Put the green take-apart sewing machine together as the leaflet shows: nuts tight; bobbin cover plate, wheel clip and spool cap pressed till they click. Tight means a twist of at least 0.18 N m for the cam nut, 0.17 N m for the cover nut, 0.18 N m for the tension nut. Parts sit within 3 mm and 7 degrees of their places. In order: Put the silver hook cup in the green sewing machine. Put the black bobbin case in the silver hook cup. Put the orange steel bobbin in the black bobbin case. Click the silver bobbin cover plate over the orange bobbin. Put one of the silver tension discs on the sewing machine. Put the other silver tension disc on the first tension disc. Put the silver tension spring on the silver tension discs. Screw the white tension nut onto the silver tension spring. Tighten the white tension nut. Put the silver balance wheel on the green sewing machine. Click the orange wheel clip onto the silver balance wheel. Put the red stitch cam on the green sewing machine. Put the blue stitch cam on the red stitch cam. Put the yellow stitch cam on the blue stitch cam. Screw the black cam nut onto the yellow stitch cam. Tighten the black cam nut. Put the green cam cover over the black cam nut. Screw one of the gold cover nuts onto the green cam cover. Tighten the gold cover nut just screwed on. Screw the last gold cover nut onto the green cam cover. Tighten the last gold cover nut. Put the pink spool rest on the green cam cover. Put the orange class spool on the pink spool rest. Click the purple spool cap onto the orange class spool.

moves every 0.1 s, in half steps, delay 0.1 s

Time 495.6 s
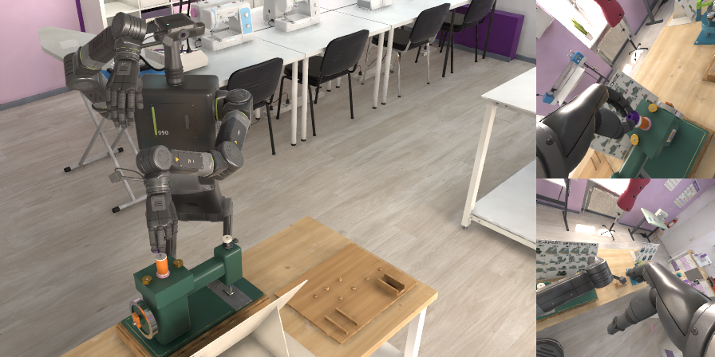C532 R413654580501600500493500400096t515488623i521606624m504606625r487607622l472604602e361649645 L427728536500600500479500598013t517467625i524439625m506439626r490457556l478459551e465711619

L501498504
hold
hold
L501498504
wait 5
L503498504
L506500501
L508502501
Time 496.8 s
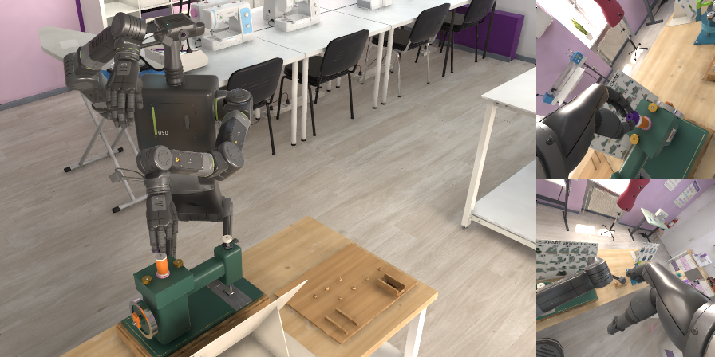C532 R413654580501600500493500400096t515488623i521606624m504606625r487607622l472604602e361649645 L428728537500600500479500598013t517467625i524439625m506439626r490457556l478459551e466712619

L506502501
L502504502
L500504502
L501506504
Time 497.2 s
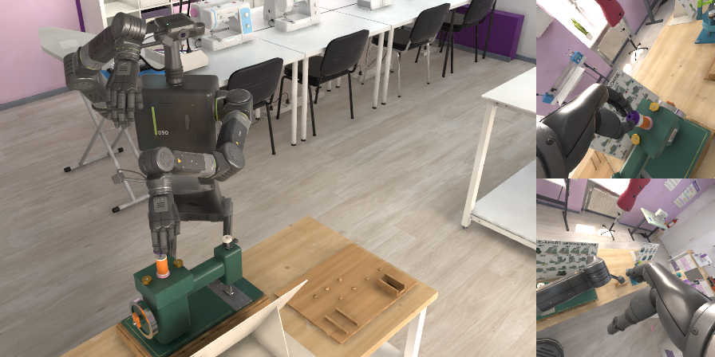C532 R413654580501600500493500400096t515488623i521606624m504606625r487607622l472604602e361649645 L429729536500600500479500598013t517467625i524439625m506439626r490457556l478459551e467712619

L501506504
L500508502
L500510502
L498510502
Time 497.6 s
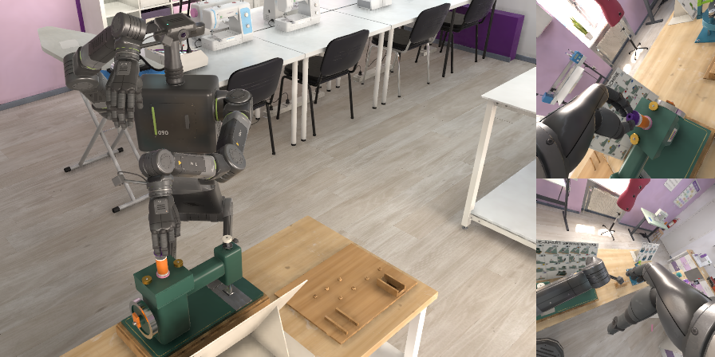C532 R413654581501600500493500400096t515488623i521606624m504606625r487607622l472604602e361649645 L429730536500600500479500598013t517467625i524439625m506439626r490457556l478459551e467714619

L501510504
L501508504
hold
Lt500482494
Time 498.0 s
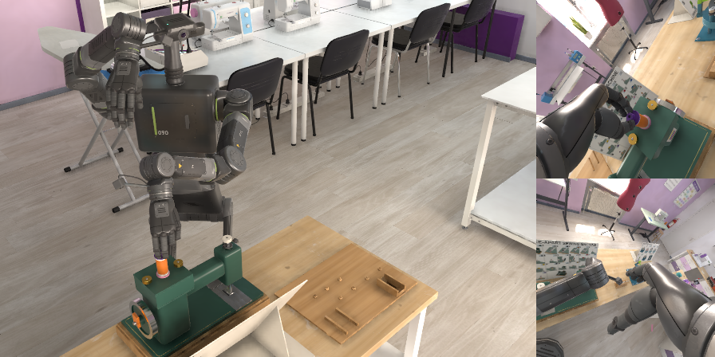C532 R413654580501600500493500400096t515488623i521606624m504606625r487607622l472604602e361649645 L429733536500600500479500598013t517467625i524439625m506439626r490457556l478459551e468715619

Lt500480493i498509497m499511495
Lt501478491i498510496m499512494
Lt501477491i498511496m499513494
L500502502
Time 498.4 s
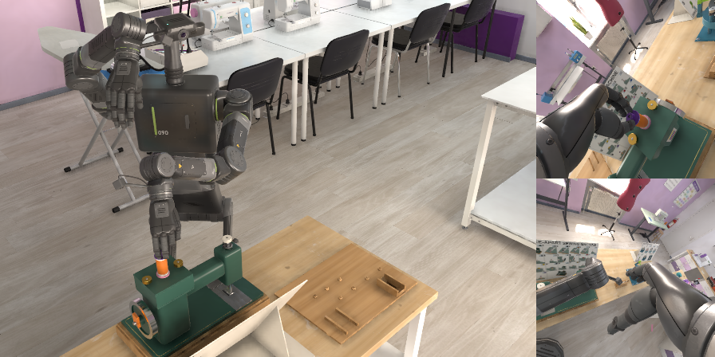C532 R413654581501600500493500400096t515488623i521606624m504606625r487607622l472604602e361649645 L429733536500600500479500598013t517467624i523439625m506439626r490457556l478459551e468716619

hold
L498504502
L498506502
L500508502
L500510502
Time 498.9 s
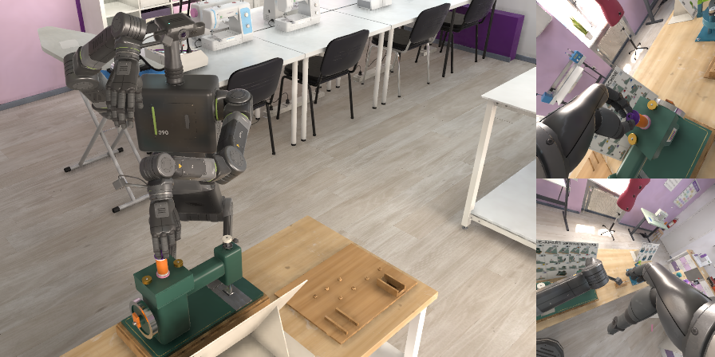C532 R413654581501600500493500400096t515488623i521606624m504606625r487607622l472604602e361649645 L429733536500600499479501598012t517466624i523439625m505440626r490457556l478459551e467716619

L500512502
L500514502
L500516502
L500516502
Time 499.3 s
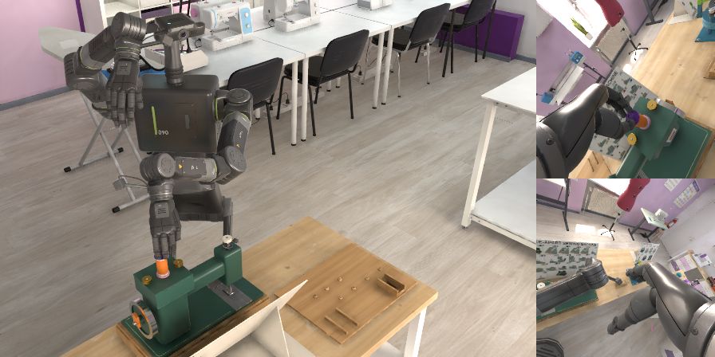C532 R413654581501600500493500400096t515488623i521606624m504606625r487607622l472604602e361649645 L429733536500600499479501598012t517466624i523439625m505440626r490457556l478459551e467716619

L500518502
L500520502
L500522502
L500524502
L500526502
L500500500500500500500
L500500500502500500500
hold
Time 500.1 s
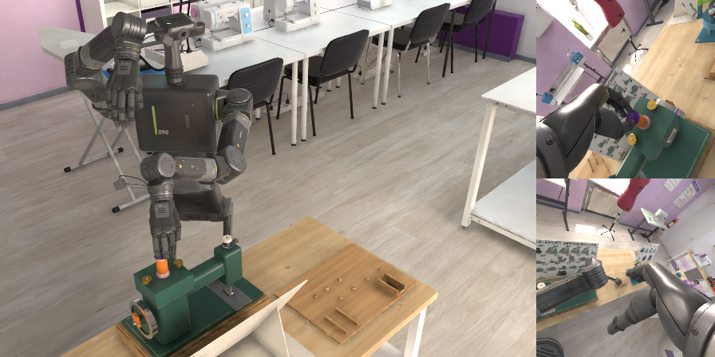C532 R413654581501600500493500400096t515488623i521606624m504606625r487607622l472604602e361649645 L429733536500600498479501598012t517466624i523439625m505440626r490457556l478459551e468716619

hold
hold
hold
hold
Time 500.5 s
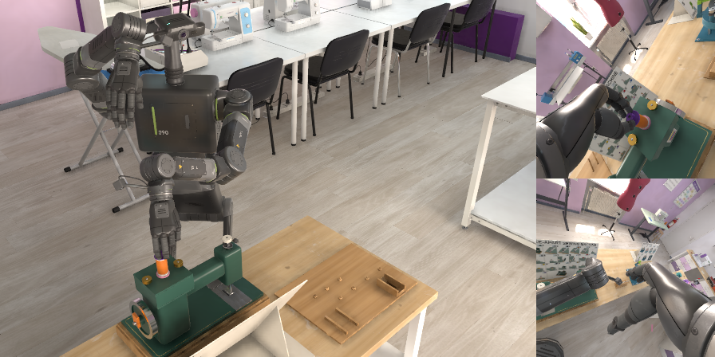C532 R413654581500600500493500400096t515488623i521606624m504606625r487607622l472604602e361649645 L429733536500600499479501598012t517467625i523440625m505441625r490457556l478459551e467716619

L499500504502500500500t500480493i499508497m500509496r500500501l500500501
Lt499492497i500502499m501502498r500501504l501501503
Lt498502499i500496500m501495499r500502509l501502507
Lt498505500i500495500m501494500r500502506l500502505
Lt497507500i500495500m501494500l500501503
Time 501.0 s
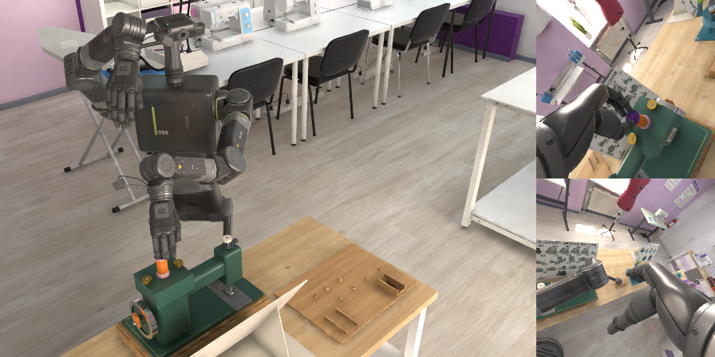C532 R413654580501600500493500400096t515488623i521606624m504606625r487607622l472604602e361649645 L429733536500600500479500598014t517467624i523438625m506438625r490459562l479460555e467716619

L500498502i500495501r500500502l500500502
Lt498505500m500499500
Lt500502500i500500501r500500502
Lt500499500i500501500r500500502l501500502
Lt501498500
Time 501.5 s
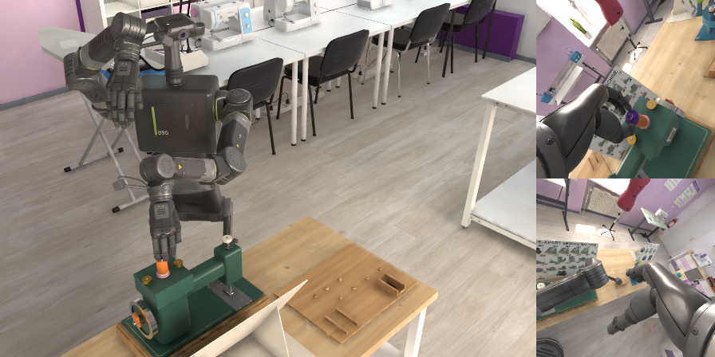C532 R413654580501600500493500400096t515488623i521606624m504606625r487607622l472604602e361649645 L429734536500600500479500598026t514474624i523433626m506434625r490459565l478461558e467716619

L501492504
L500488502
L500482502
L498480502
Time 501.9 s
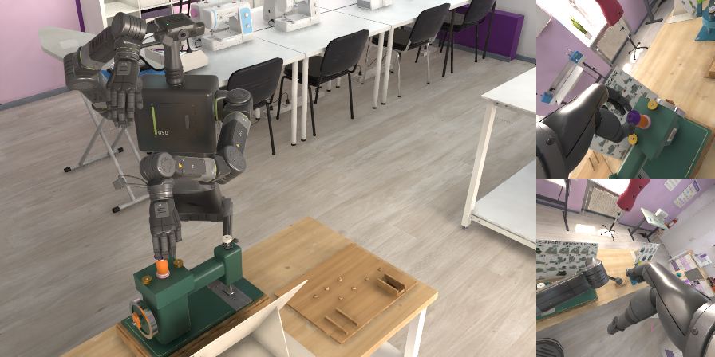C532 R413654581501600500493500400096t515488623i521606624m504606625r487607622l472604602e361649645 L429732536500600500479500598023t515472624i523434625m506434625r490459566l479461560e467715619

L499478504
L499478504
L500484502
L500490502
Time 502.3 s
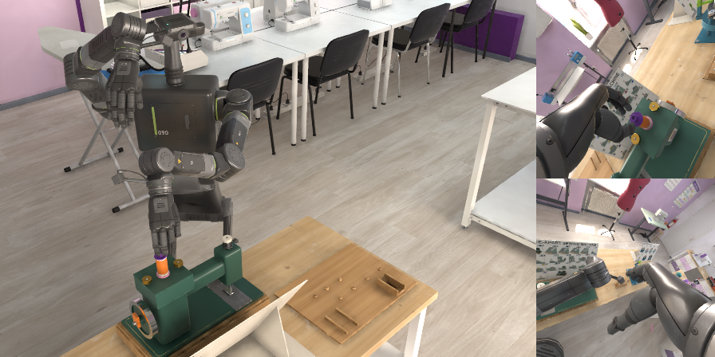C532 R413654581501600500493500400096t515488623i521606624m504606625r487607622l472604602e361649645 L429729536500600500479500598023t515472624i523434625m506434625r490459566l479461560e467713619

hold
hold
hold
L516492510498500498500t500505500i500495500m500495500
L535486515496502499500t500510500i500490500m500490500
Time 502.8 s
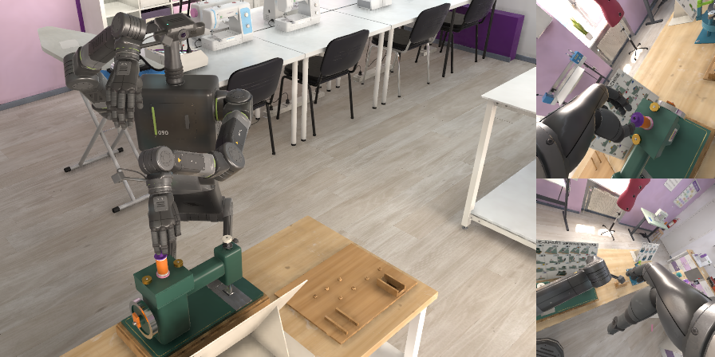C532 R413654580501600500493500400096t515488623i521606624m504606625r487607622l472604602e361649645 L429728536500600500479500598023t515472624i523434625m506434625r490459566l479461560e466712619

L559482515491504497500t500510500i500490500m500490500
L575482515489506496500
L592484522
L598488533
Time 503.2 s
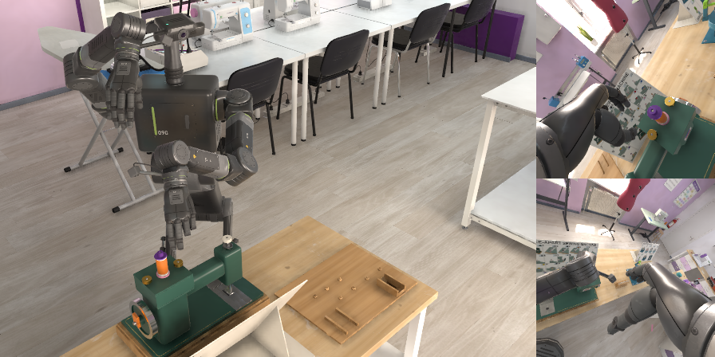C532 R413654581501600500493500400096t515488623i521606624m504606625r487607622l472604602e361649645 L441725539503600494482507598044t515482624i523424626m506423625r490459566l479461560e477717619

L588490545507498503500
L571492552511496504500
L548492547511496504500
L530494536508496501500
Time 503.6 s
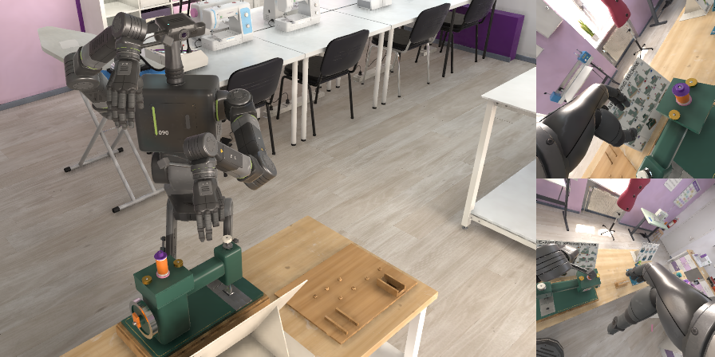C532 R413654581500600500493500400096t515488623i521606624m504606625r487607622l472604602e361649645 L458723547501600497480503598045t515483624i523423626m506423625r490459566l479461560e491722622

L513496520
hold
hold
hold
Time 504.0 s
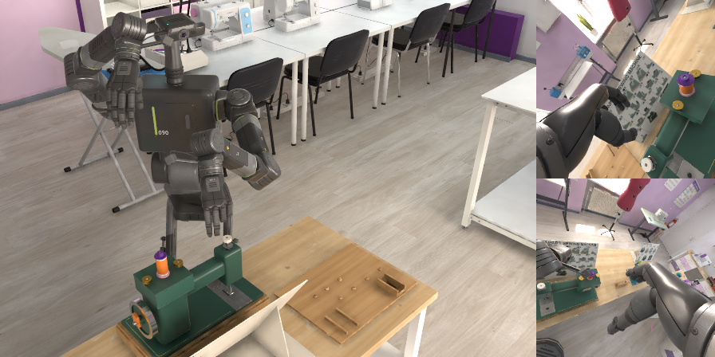C532 R413654580500600500493500400096t515488623i521606624m504606625r487607622l472604602e361649645 L461723551501600500479500598045t515483624i523423626m506423625r490459566l479461560e494723623

hold
hold
hold
L496496503
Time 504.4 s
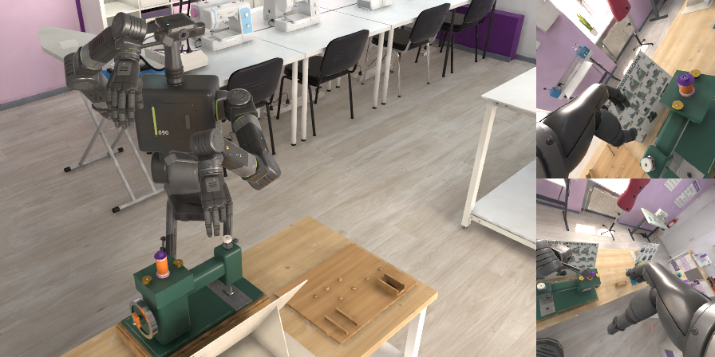C532 R413654580500600500493500400096t515488623i521606624m504606625r487607622l472604602e361649645 L461723551501600500479500598045t515483624i523423626m506423625r490459566l479461560e494723623

hold
hold
hold
hold
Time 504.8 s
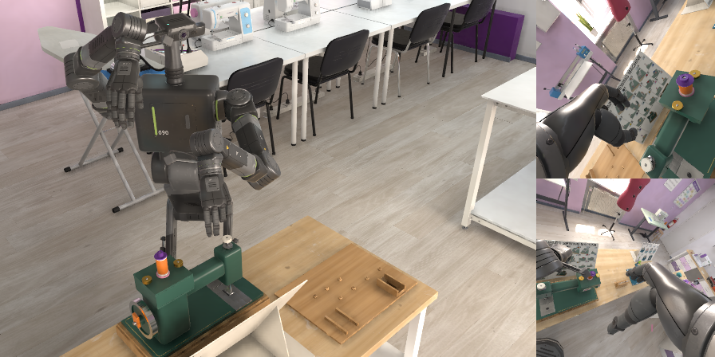C532 R413654580500600500493500400096t515488623i521606624m504606625r487607622l472604602e361649645 L461723551501600500479500598045t515483624i523423626m506423625r490459566l479461560e494723623

done
